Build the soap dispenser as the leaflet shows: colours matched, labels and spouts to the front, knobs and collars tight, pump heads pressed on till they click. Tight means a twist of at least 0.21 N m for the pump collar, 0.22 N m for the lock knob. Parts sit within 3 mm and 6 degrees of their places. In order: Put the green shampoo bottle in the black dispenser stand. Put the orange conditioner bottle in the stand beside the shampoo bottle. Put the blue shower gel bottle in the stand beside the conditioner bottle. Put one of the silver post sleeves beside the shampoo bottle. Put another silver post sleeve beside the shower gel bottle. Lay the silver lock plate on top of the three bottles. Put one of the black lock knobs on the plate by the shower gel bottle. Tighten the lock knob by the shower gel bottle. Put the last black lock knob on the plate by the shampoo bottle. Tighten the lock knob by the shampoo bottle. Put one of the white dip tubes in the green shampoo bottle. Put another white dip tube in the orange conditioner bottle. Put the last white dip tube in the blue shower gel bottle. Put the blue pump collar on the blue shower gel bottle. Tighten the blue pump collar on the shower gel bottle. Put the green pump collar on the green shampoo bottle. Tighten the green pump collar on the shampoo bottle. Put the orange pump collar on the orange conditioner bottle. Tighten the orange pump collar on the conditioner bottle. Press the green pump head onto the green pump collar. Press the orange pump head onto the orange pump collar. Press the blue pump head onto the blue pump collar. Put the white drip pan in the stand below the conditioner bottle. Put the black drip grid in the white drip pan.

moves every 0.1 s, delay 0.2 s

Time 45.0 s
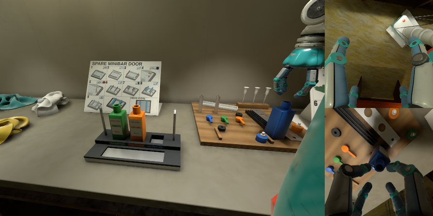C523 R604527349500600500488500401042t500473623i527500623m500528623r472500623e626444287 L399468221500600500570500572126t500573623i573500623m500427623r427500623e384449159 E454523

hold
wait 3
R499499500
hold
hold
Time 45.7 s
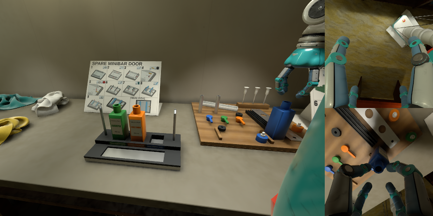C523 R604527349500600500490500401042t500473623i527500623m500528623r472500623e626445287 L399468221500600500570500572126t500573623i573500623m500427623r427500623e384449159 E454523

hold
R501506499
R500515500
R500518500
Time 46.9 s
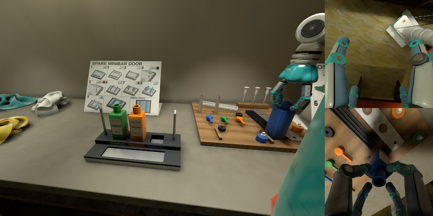C523 R604538349500600500490500401042t500473623i527500623m500528623r472500623e625446292 L399468221500600500570500572126t500573623i573500623m500427623r427500623e384449159 E454523

Rt500505500i495500500m500496500r504500500
Rt500505500i495500500m500496500r504500500
Rt500505500i495500500m500496500r504500500
Rt500505500i495500500m500496500r504500500
Rt500505500i495500500m500496500r504500500
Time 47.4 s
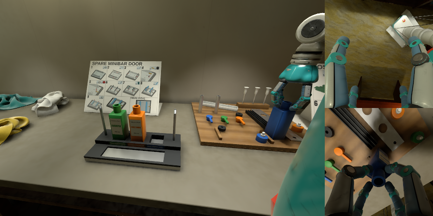C523 R604538349500600500490500401036t500476623i524500623m500525623r474500623e625446292 L399468221500600500570500572126t500573623i573500623m500427623r427500623e384449159 E454523

Rt500505500i495500500m500496500r504500500
Rt500505500i495500500m500496500r504500500
Rt500505500i495500500m500496500r504500500
Rt500501500i494500500m500498500r504500500
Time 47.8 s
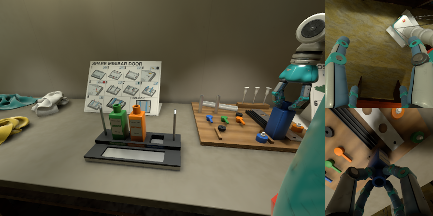C523 R604538349500600500490500401024t500483623i518500623m500521623r479500623e625446292 L399468221500600500570500572126t500573623i573500623m500427623r427500623e384449159 E454523

Ri500500499m500501500r505500500
R500499500t500505498i494500497m500494498r505500498
Rt500511495i486500493m500486494r512500494
Rt500513493i481500490m500481491r516500491
Rt500510495i485500492m500485493r513500493
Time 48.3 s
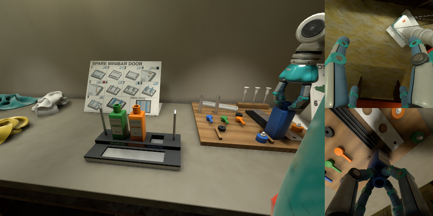C523 R604538349500600500490500401022t500485624i516500624m500520623r482500624e625446292 L399468221500600500570500572126t500573623i573500623m500427623r427500623e384449159 E454523

R500497500
R498487499
R495475499e503499488
R485466498500503500500
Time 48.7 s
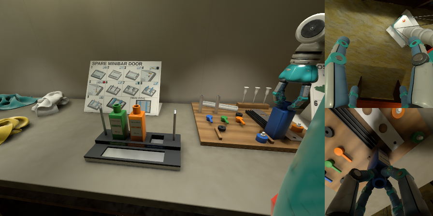C523 R604538349500600500490500401018t500487623i515500623m500519623r483500623e625446292 L399468221500600500570500572126t500573623i573500623m500427623r427500623e384449159 E454523

R473463497500508500500
R462467497500516500500
R454473497500523500500
R451478496499527500500i485500492m500484492r513500493
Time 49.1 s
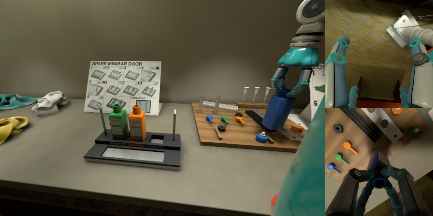C523 R597525349500600500484500401018t500487623i514500623m500519623r483500623e626444288 L399468221500600500570500572126t500573623i573500623m500427623r427500623e384449159 E454523

R450482495499528500500
R449483495500528501500t500511494i483501491m500482491r515501492
R449483496500528501500t500512494i481501490m500481490r517501491e489505532
R449483496500528501500t500513493i481501489m500480489r518501490e486507536
